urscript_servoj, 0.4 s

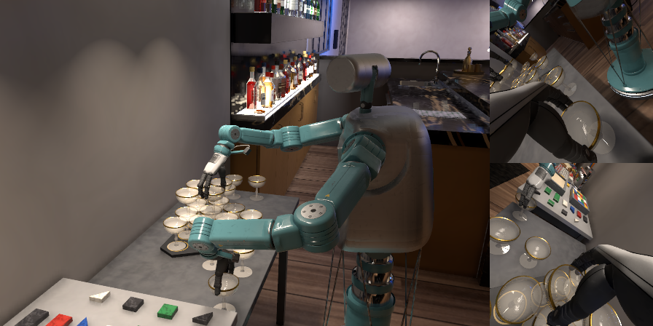R joints 79 6 -61 65 70 -68 -17, 586 51 214, 0 0 -100, 40 92 0, 80, tips 15 0 125, 21 94 126, 4 95 126. L joints 44 70 -45 80 113 -78 -93, 422 419 104, 1 0 -100, 0 100 0, 86, tips 15 4 124, 21 -97 126, 4 -97 125. Torso joints 271. Base. Camera 81 1377 783, 27 -91 -31, -96 -28 1
servoj([1.3730, 0.1010, -1.0654, 1.1395, 1.2221, -1.1941, -0.2966]) # right
rq_move(42) # right
set_thumb([0.015, 0.000, 0.125]) # right
set_index([0.021, 0.094, 0.126]) # right
set_middle([0.004, 0.095, 0.126]) # right
servoj([0.7600, 1.2209, -0.7829, 1.3979, 1.9668, -1.3673, -1.6285]) # left
rq_move(26) # left
set_thumb([0.015, 0.004, 0.124]) # left
set_index([0.021, -0.097, 0.126]) # left
set_middle([0.004, -0.097, 0.125]) # left
set_torso([0.271])
set_base([0.000, 0.000, 0.0000])

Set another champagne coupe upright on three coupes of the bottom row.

servoj([1.3689, 0.0999, -1.0671, 1.1374, 1.2197, -1.1895, -0.2987]) # right
rq_move(32) # right
set_thumb([0.015, -0.002, 0.125]) # right
set_index([0.021, 0.095, 0.126]) # right
set_middle([0.004, 0.097, 0.126]) # right
servoj([0.7542, 1.2099, -0.7856, 1.3850, 1.9599, -1.3614, -1.6386]) # left
rq_move(77) # left
set_thumb([0.015, -0.007, 0.125]) # left
set_index([0.021, -0.091, 0.126]) # left
set_middle([0.004, -0.093, 0.125]) # left
